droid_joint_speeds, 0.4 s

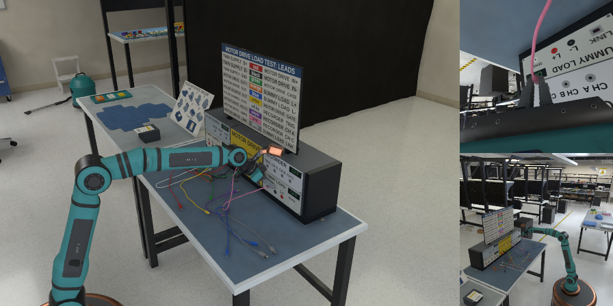R joints 18 15 84 -15 37 20, 907 -307 183, 61 -36 -71, 50 87 -1, 11. Camera -125 -1305 1070, 56 69 -46, 77 -64 -2

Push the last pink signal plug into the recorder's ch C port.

[0.16, 0.06, -0.15, 0.93, 0.15, -1.30, 1.00]
